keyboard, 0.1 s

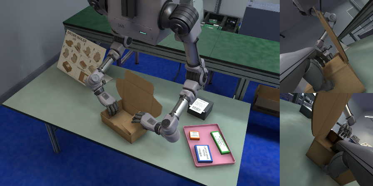R -149 1084 1094, 15 98 -11, 79 -19 -58, 11, tips 16 39 122, 22 66 124, 5 64 126, -12 63 121, -32 65 109. L 23 1024 944, -49 77 42, 58 64 -50, 56, tips 15 -13 124, 24 -89 125, 5 -80 125, -14 -82 122, -35 -82 110. Base. Camera 1112, 1 65 76, 100 -1 0

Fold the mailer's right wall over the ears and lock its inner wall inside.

R> x11 L> x1 thumb 0 5 0 index -1 3 0 middle 0 -2 0 ring 0 -1 0 little 0 -1 0
